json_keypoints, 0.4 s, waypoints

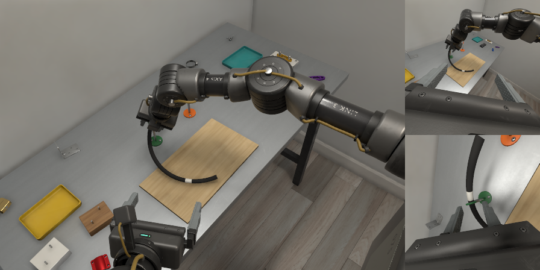R 805 -232 899, 51 -10 -85, -79 -44 -42, 44. L 476 46 1135, 40 -83 -39, -90 -43 -1, 110. Camera 220 241 1688, 41 -51 -76, -81 -59 -4
{"right": {"points": [743.9, -220.4, 1001.2, 830.9, -217.7, 912.5, 780.0, -246.2, 885.2]}, "left": {"points": [428.7, 145.1, 1182.2, 417.7, 17.7, 1134.5, 535.2, 73.3, 1135.9]}}

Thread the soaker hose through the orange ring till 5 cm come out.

{"right": {"points": [746.1, -253.0, 999.0, 843.4, -256.2, 921.9, 793.8, -277.3, 886.8]}, "left": {"points": [428.4, 144.5, 1182.5, 417.4, 17.2, 1134.7, 534.9, 72.8, 1136.2]}}
